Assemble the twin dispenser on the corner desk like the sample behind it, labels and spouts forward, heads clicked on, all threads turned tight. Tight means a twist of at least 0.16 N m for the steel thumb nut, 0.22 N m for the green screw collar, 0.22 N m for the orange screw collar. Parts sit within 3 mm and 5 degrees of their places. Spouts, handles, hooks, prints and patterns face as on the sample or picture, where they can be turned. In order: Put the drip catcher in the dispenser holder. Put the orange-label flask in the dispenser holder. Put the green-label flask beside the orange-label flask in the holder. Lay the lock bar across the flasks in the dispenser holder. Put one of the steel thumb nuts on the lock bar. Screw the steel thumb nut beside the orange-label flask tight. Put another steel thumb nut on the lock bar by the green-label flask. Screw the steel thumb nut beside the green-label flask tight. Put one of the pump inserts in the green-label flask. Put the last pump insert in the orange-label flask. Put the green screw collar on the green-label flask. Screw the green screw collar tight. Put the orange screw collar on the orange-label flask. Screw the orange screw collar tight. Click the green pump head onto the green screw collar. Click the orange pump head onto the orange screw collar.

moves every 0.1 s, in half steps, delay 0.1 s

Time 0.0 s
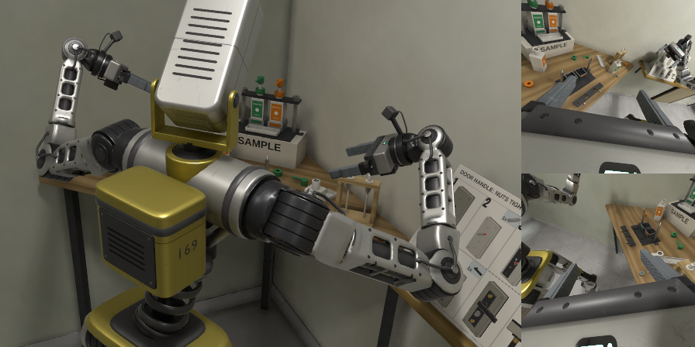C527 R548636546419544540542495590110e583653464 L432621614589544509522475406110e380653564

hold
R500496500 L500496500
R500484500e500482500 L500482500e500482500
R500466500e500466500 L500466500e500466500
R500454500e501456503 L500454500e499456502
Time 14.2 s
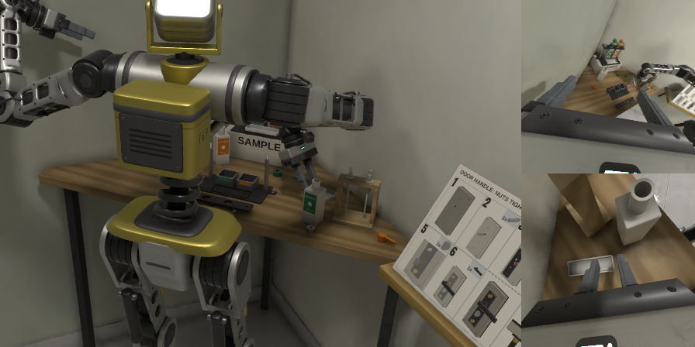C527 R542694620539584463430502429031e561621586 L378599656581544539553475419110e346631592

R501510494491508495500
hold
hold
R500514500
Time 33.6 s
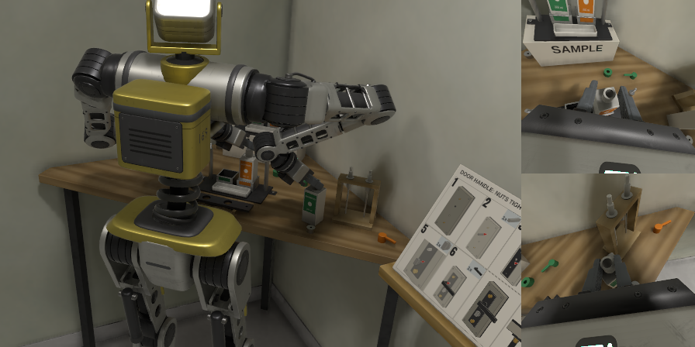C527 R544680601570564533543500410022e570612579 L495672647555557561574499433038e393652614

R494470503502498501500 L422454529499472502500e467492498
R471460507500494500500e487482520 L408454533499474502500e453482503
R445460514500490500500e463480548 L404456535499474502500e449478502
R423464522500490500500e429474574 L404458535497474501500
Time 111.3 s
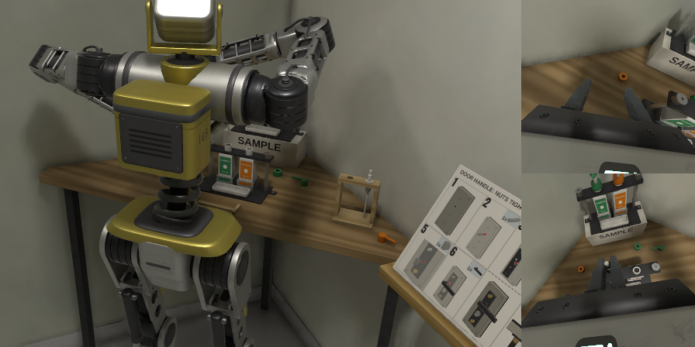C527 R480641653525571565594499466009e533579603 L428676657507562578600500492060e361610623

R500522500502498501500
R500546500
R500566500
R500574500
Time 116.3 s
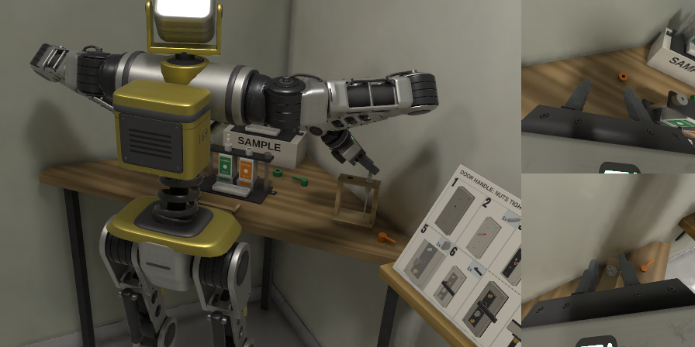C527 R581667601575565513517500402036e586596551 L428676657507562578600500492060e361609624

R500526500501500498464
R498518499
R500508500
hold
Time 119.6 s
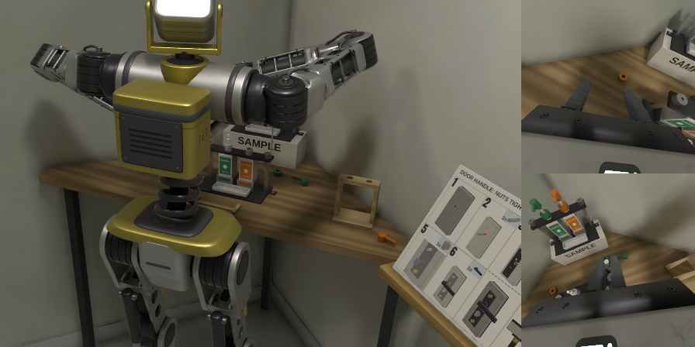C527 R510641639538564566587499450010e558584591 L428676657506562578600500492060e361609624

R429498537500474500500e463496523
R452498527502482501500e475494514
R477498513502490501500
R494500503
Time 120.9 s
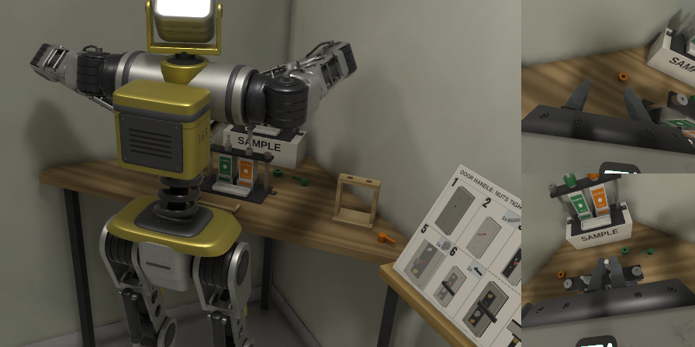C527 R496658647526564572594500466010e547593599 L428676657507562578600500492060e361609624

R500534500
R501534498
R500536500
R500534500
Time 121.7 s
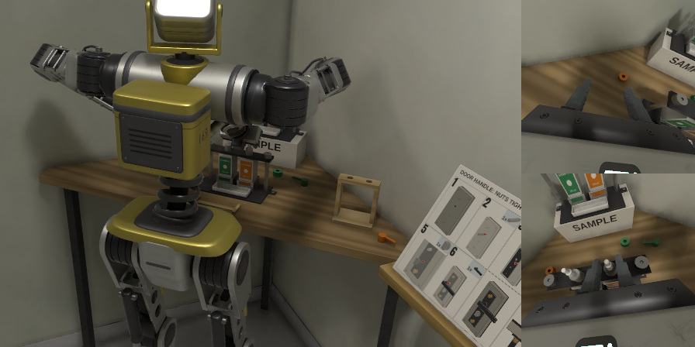C527 R496672647526564572594500466026e545603600 L428676657506562578600500492060e361609624

hold
hold
R500482500
R502464501497500501500
R507464508489500503500
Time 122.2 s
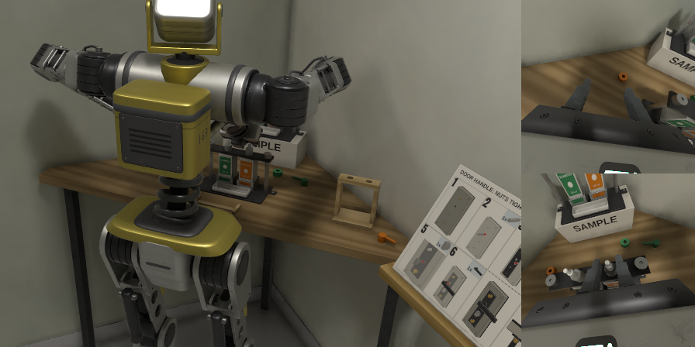C527 R496670647526564572594500466026e545602600 L428676657507562578600500492060e361609624

R516480517480500508532
R531504535474500511500
R546526549471500512500
R555546554472500510500
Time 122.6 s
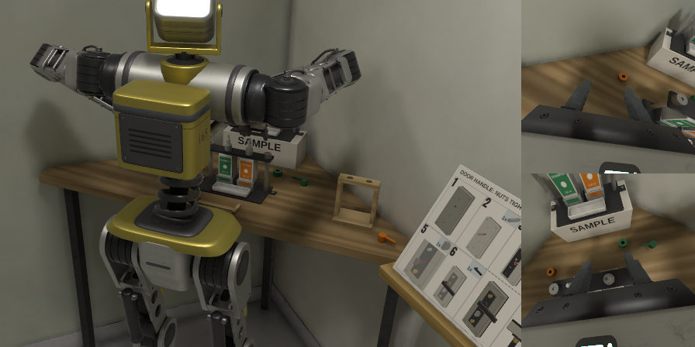C527 R500667651523574563594500466058e551597598 L428676657507562578600500492060e361609624

R558562553472500510500
R555572550474500511500
R549576544475500509500
R542580536475500509500
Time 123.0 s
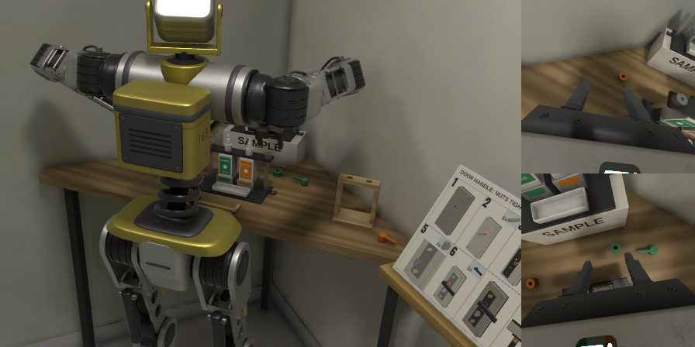C527 R514682664516589544594500466058e554601596 L428676657507562578600500492060e361609624

R532578530475500509500
R521562520480500508500
R510542512486498506500
R503522506e480512508
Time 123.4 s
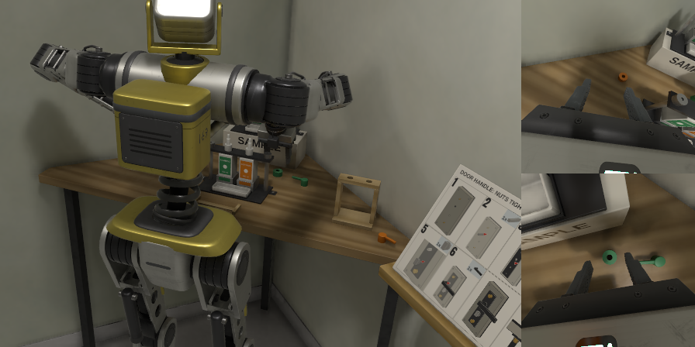C527 R519696669510595529594500465058e547612598 L428676657506562578600500492060e361609624

R499508502497500501500
hold
hold
R502518501501500498500
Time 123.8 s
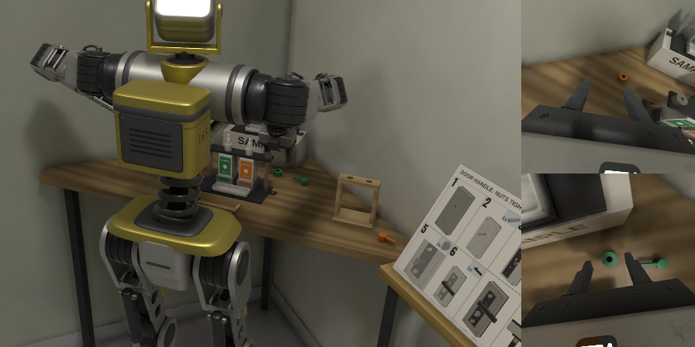C527 R519699670509596525594501466058e545613599 L428676657507562578600500492060e361609624

R504536502
R502542501501500498500
R502536501501500498460
R500524500500500500460
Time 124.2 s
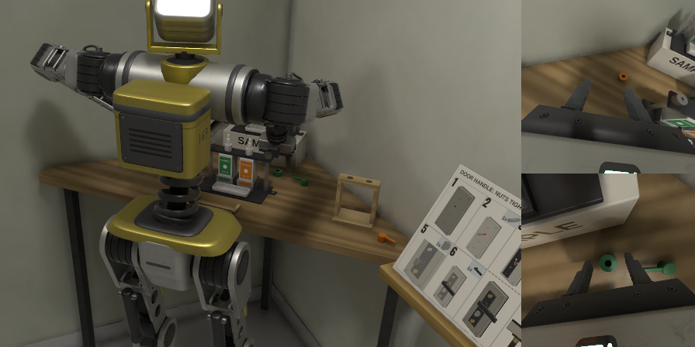C527 R520705670510596526594500466058e542617599 L428676657507562578600500492060e361609624

R500508500500500500463
hold
hold
R498490499
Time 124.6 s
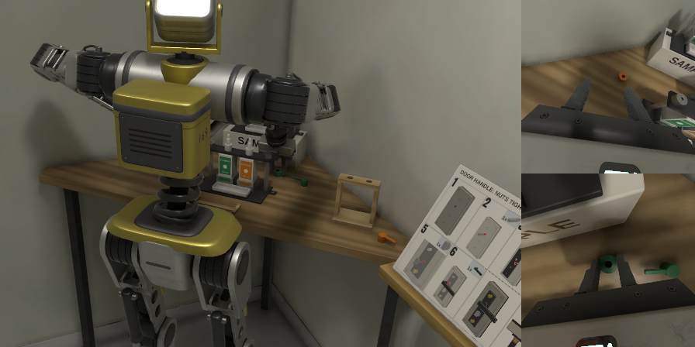C527 R520707670510596526594499466030e541619599 L428676657507562578600500492060e361609624

R498472499500496500500
R495456497500488500500
R488448493500480500500
R476436485500472500500e530452498
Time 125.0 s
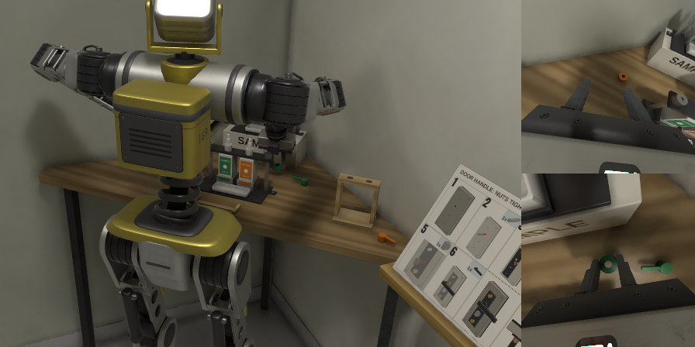C527 R519700670508596527596500472030e544616598 L428676657507562578600500492060e361609624

R462424478500466500500
R453416473500464500500
R447414472498466499500
R443416470498468499500
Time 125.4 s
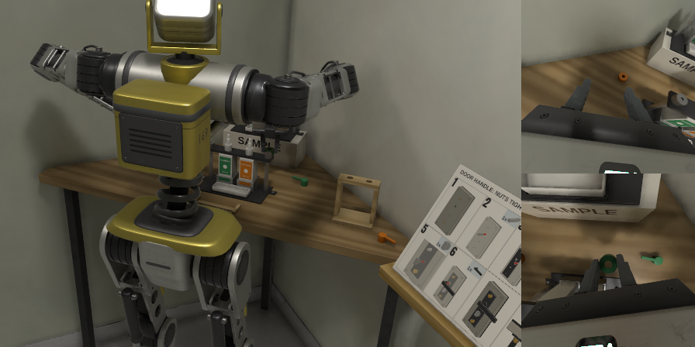C527 R512686666503596529600499493030e551605597 L428676657507562578600500492060e361609624

R437420469499468502500e504450500 Le502500501
R434426467500466500500
R426436468500466500500
R419456469498468499500
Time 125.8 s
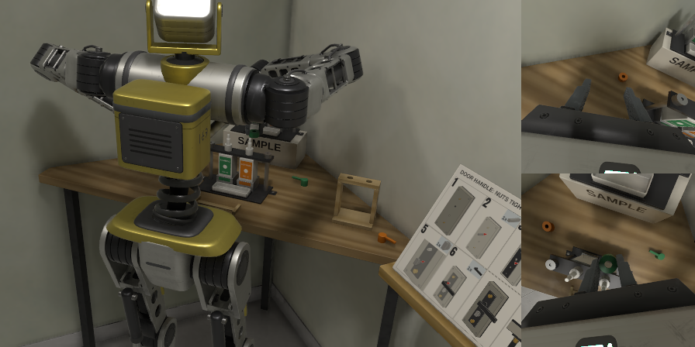C527 R498668659496596528598499518030e552594597 L428676657506562578600500492060e361609624

R417474472498470499500
R432492478500476500500
R451502486499484502500
R474506493
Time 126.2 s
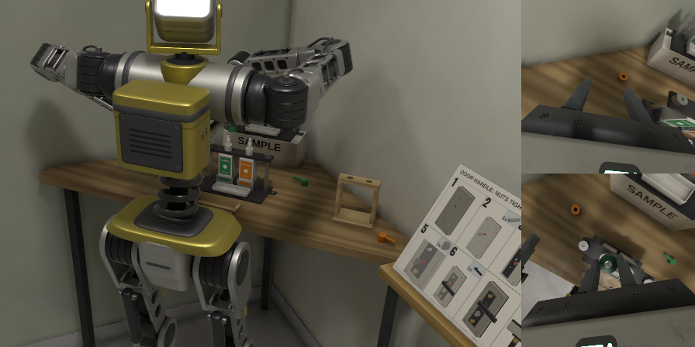C527 R482661653491596526592498539030e546591600 L428676657507562578600500492060e361609624

hold
hold
hold
hold
R503516499502500501500
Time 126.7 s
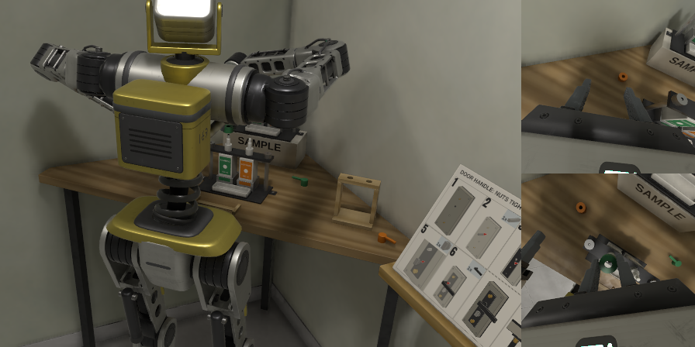C527 R479662652489596525591499542030e544592601 L428676657507562578600500492060e361609624

R503532499
R503542499e496518503
R500542500e494516503
R500532500
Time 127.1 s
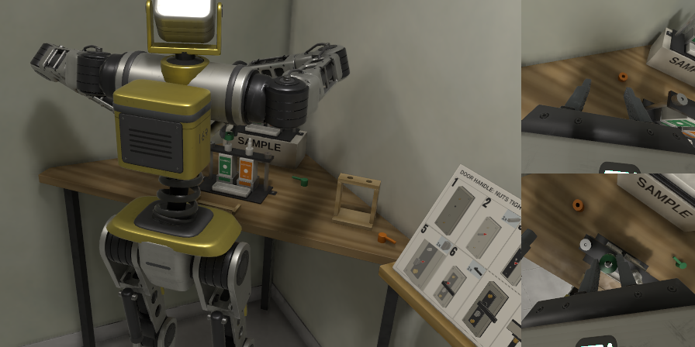C527 R479669652489596526591499542030e544595601 L428676657507562578600500492060e361609624

R500520500
R500514500
R500512500
hold
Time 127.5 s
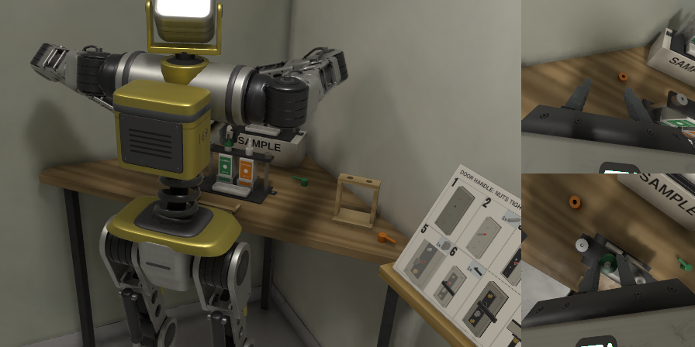C527 R479673652488596526591499542030e543597601 L428676657507562578600500492060e361609624

hold
hold
R500502500
R500506500500500500514
hold
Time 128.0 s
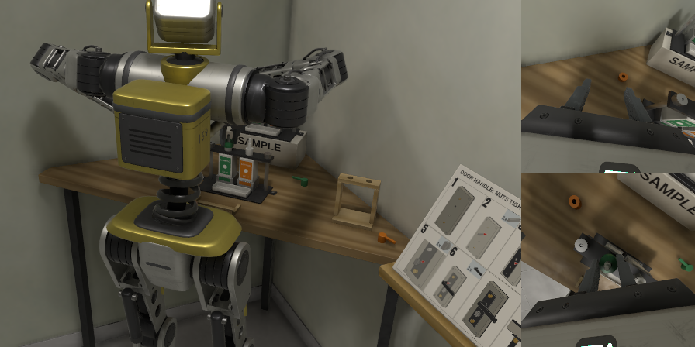C527 R479675652488596526591499542035e543598601 L428676657507562578600500492060e361609624

R500500500
hold
R500500500498500499500
R500502500493500496500
R501506498485500494500
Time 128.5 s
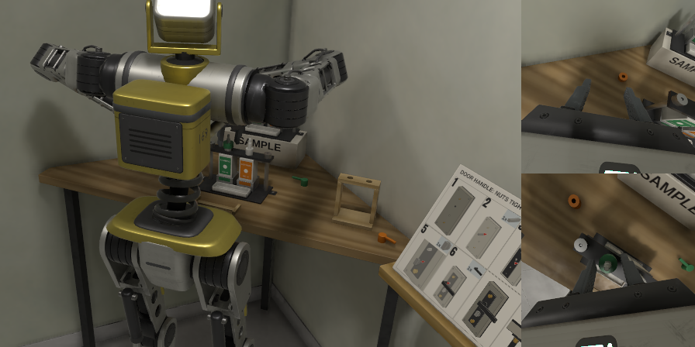C527 R479675652489596526591499542044e543598601 L428676657507562578600500492060e361609624

R501508498476500490500
R502506496471500487500
R500504496474500489500
R499502497481500490500
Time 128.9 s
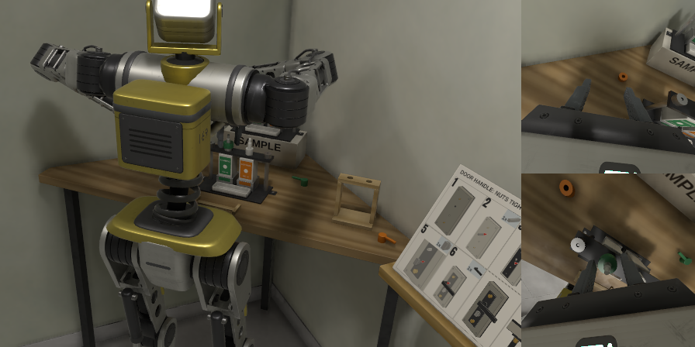C527 R479676651496599510591500542044e536600604 L428676657506562578600500492060e361609624

R501502498489500494500
hold
hold
hold
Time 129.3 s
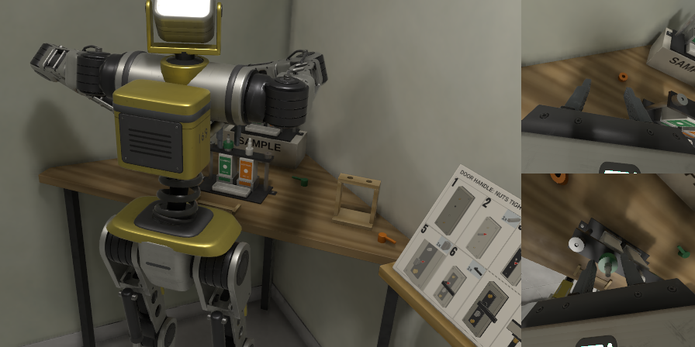C527 R479677651500600500591500542044e532601605 L428676657507562578600500492060e361609624

R500498500500488500497
R500498500500476500500
R500498500500472500500
R500500500500478500460
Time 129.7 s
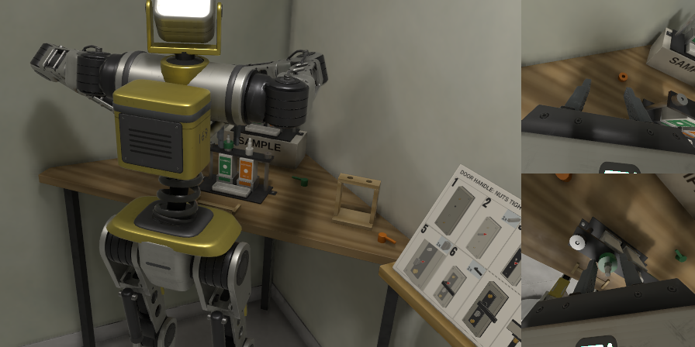C527 R479676651500600500588500548041e532601605 L428676657507562578600500492060e361609624

R500500500500510500500e500494500
R500500500500546500500e497492501
R500500500500578500500
R500500500500598500500
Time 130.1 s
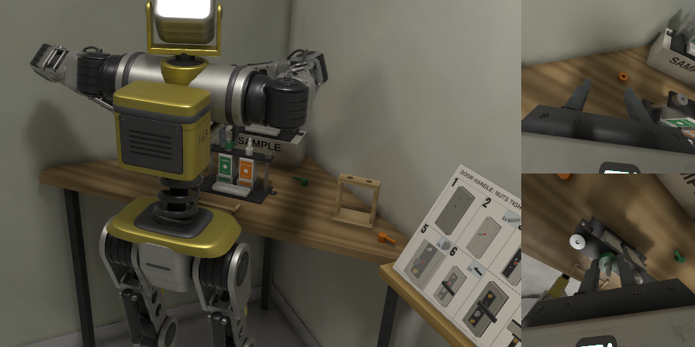C527 R480676651500600500590500544031e532600605 L428676657506562578600500492060e361609624

R500500500500606500500e497494501
R500500500500608500500
R500500500502608501500
R500500500502608501500e500494500
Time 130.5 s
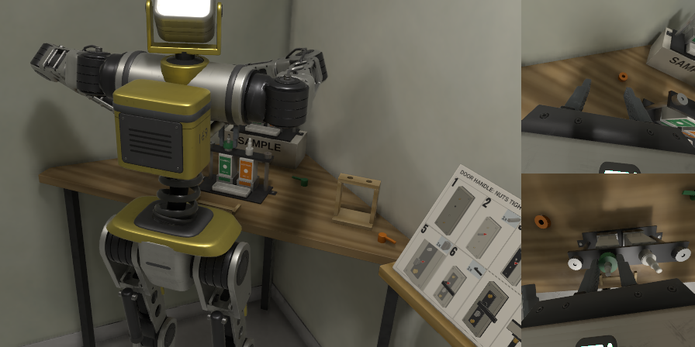C527 R480676651501600500595500469031e531600605 L428676657507562578600500492060e361609624

R499500502501608503500
R499500502500608500500
R499500502500608500500e497496501
R500500500502608501500
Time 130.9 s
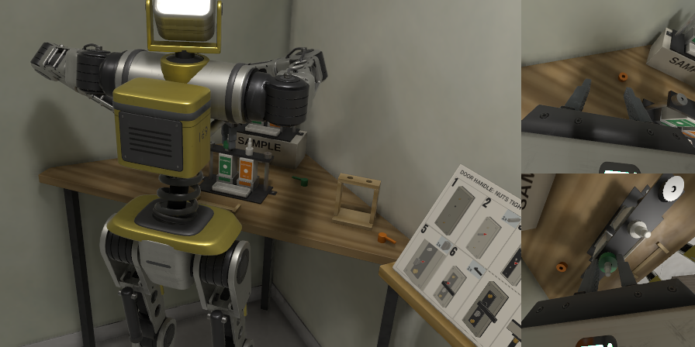C527 R480676651500600500552500415031e531599605 L428676657507562578600500492060e362608624

R500500500502608501500e500490500
R500500500502608501500
R499500502502608501500
R499500502500606500500e497494501
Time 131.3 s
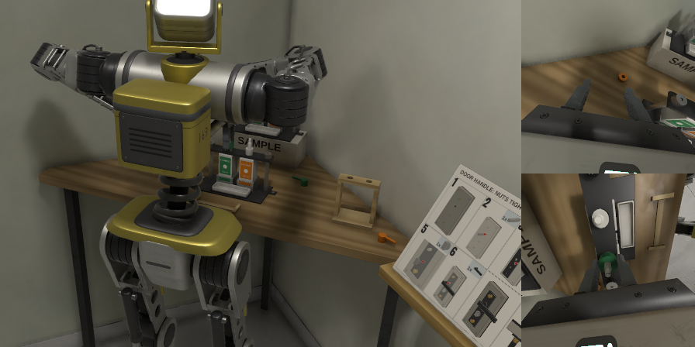C527 R479676651500600500464500407031e531598606 L428676657507562578600500492060e362608624

R501500503500606500500
R500500500502608501500e498488499
R500500500502608501500
R500500500500608500500
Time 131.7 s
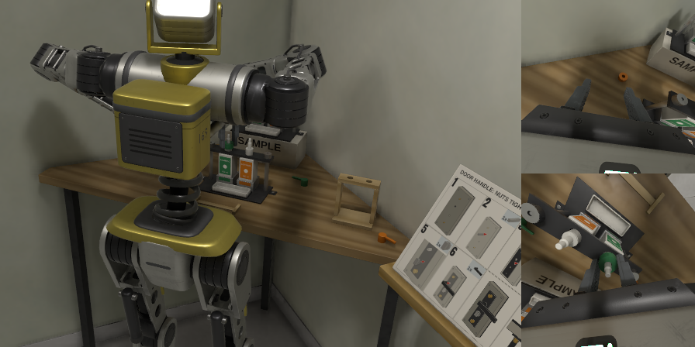C527 R479677651500600500408500461031e530596606 L428676657506562578600500492060e361609624

R500502500500608500500e496490500
R500500500500608500500
R500500500501608498500
R500500500500608500500
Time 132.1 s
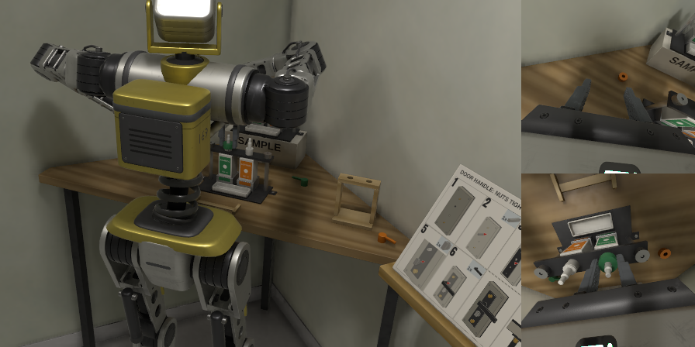C527 R479677651500600500408500540031e529595606 L428676657507562578600500492060e361609624

R500502500502606501500e495490502
R500502500500608500500
R500500500500608500500
R500500500500604500500e493488501
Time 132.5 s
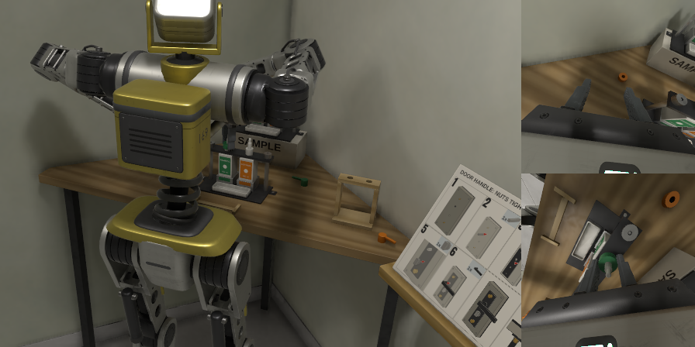C527 R479677651500600500466500594031e528593606 L428676657506562578600500492060e361609624

R500500500500588500500
R500500500500568500500
R500500500500538500500
hold
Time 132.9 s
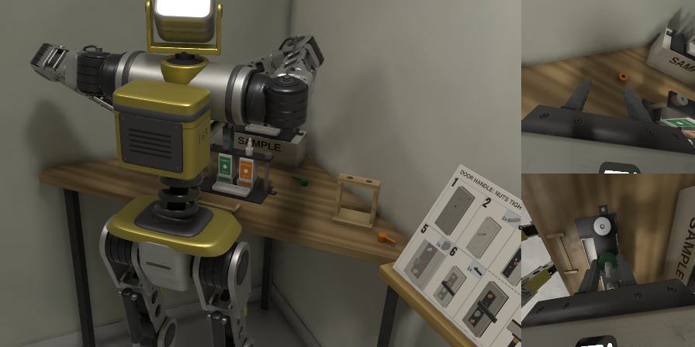C527 R479677651500600500530500595031e527591606 L428676657507562578600500492060e361609624

hold
R500500500500474500511
R500500500500446500500e503502499
R500500500500420500500
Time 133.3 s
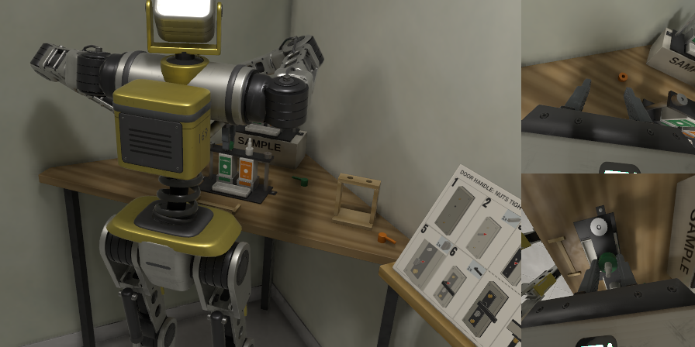C527 R479677651500600501529499596042e528592606 L428676657507562578600500492060e361609624

R500500500500402500500
R501502498500396500500e504508500
R500500500501394498500
R500498500501392498500
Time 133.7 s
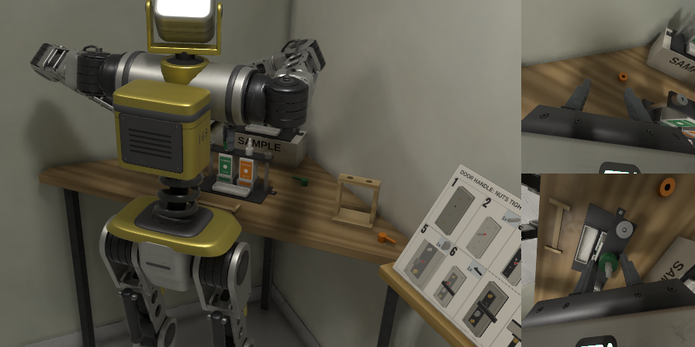C527 R479677651500600500462499592042e529593606 L428676657507562578600500492060e361609624

R500500500498392499500e503508499
R500500500498394499500
R500500500500394500500
R502500501500392500500e505506498
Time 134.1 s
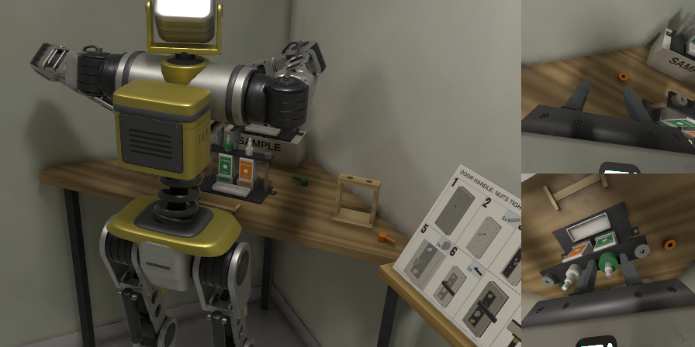C527 R479677651500600500407500536042e529595606 L428676657506562578600500492060e361609624

R500500500500392500500
R500500500501394498500
R500500500501394498500e502504501
R500500500500394500500
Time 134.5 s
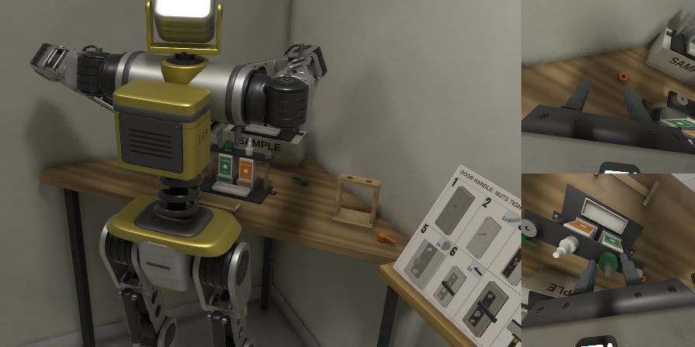C527 R479677651500600501409500458042e530597606 L428676657507562578600500492060e361609624

R500500500500392500500
R500500500499392497500e501502498
R500500500499394497500
R499500502500394500500
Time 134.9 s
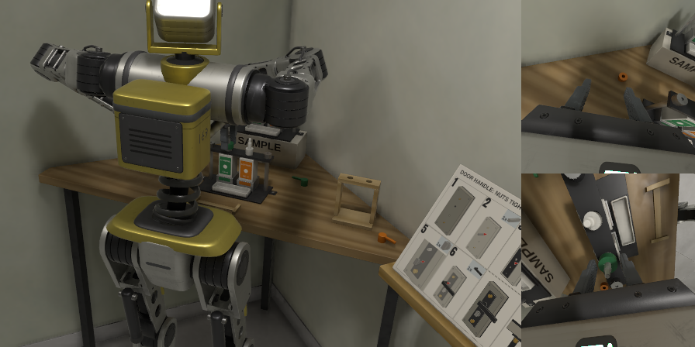C527 R480677651500600501458501409042e531598606 L428676657507562578600500492060e361609624

R500500500500392500500e503502499
R502500501500392500500
R500498500500394500500
R500500500500394500500e503502499
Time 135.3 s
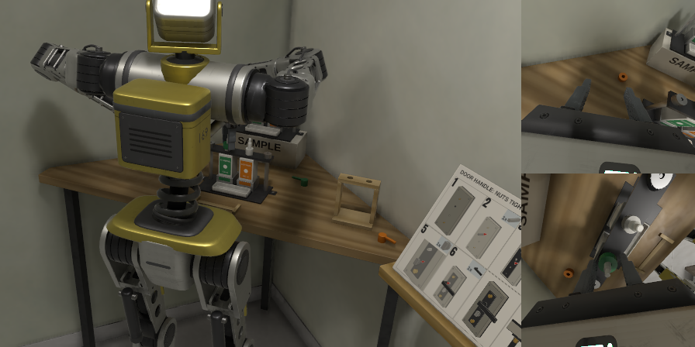C527 R479677651500600501546501411042e531599605 L428676657507562578600500492060e362609624

R500500500500392500500
R498500499501392498500
R500500500501394498500e500502500
R500500500500394500500
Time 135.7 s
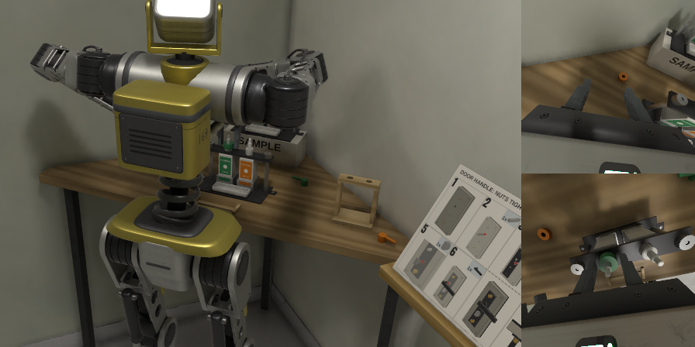C527 R479677651500600500592500462042e532600605 L428676657507562578600500492060e361609624

R500500500500396500500
R500500500500412500500e500498500
R500500500500438500460
R500500500500488500460
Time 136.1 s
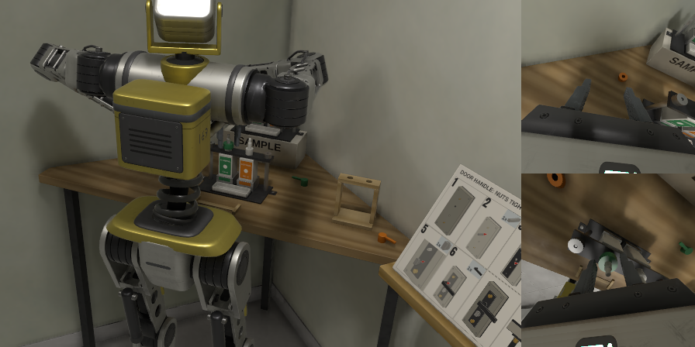C527 R479677651500600501590500544042e532601605 L428676657506562578600500492060e361609624

R500502500500538500460
R500500500500576500500
R500500500500596500500e497494501
R500500500500604500500
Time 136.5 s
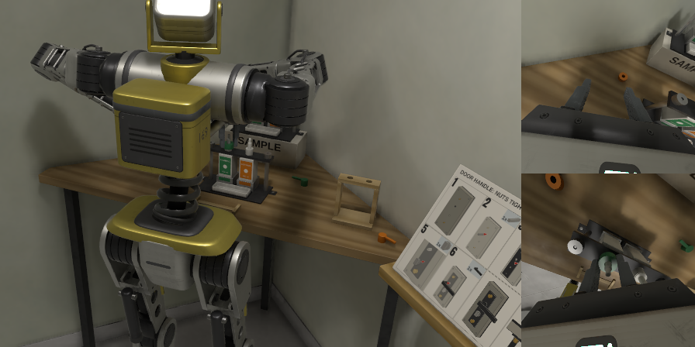C527 R480676651500600501594500535030e532601605 L428676657507562578600500492060e362609624

R500500500500604500500
R500500500500604500500e497494501
R500500500501606503500
R500500500502606501500
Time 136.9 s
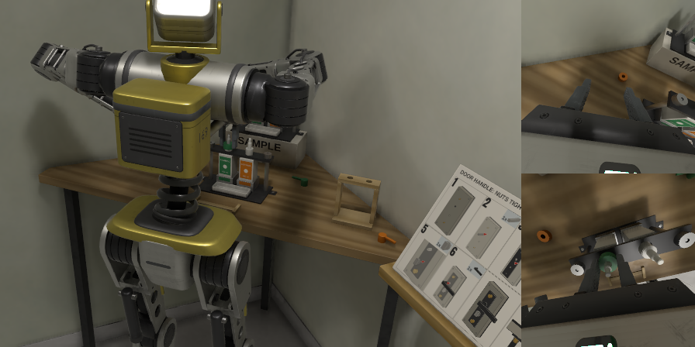C527 R480677651501600500587500451030e531600605 L428676657507562578600500492060e362609624

R499500502500604500500e495496502
R499500502499604502500
R500500500502606501500
R500500500502606501500e499494502
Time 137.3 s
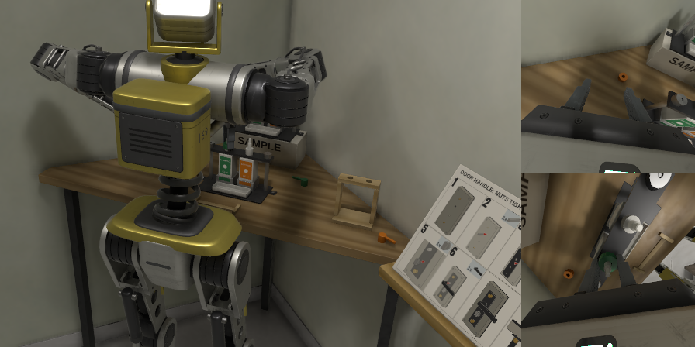C527 R480677651501600500526500403030e531599606 L428676657507562578600500492060e362609624

R499500502502604501500
R499500502502604501500
R499500502502604501500e496490503
R500500500502606501500
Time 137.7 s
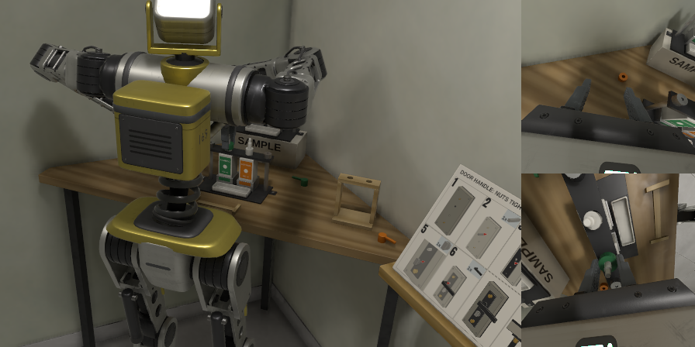C527 R479677651501600500459500409030e530598606 L428676657507562578600500492060e361609624

R500500500502606501500
R501500503502606501500e497496501
R501500503502608501500
R500500500500612500500e496488500
